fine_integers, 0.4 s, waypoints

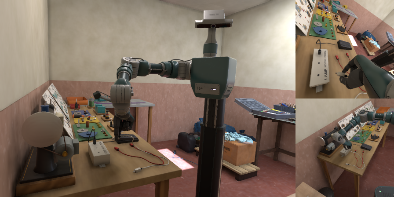R 543 -193 941, 10 -11 -99, -87 -48 -4, 2, tips 16 35 124, 16 59 125, 6 44 65, -10 42 58, -22 41 53. Base. Camera 1064 392 1203, -77 -63 -12, -64 77 4
54302,-19304,94149,26630,-15748,2233,185,1555,3481,12408,1586,5903,12537,637,4430,6465,-972,4223,5778,-2179,4134,5254,0,0,0

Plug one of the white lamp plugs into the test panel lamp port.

55409,-20651,95816,23637,-21883,-506,0,1754,4630,12010,1779,4756,12141,634,4475,6349,-1072,4269,5635,-2157,4155,5180,1,-1,-1
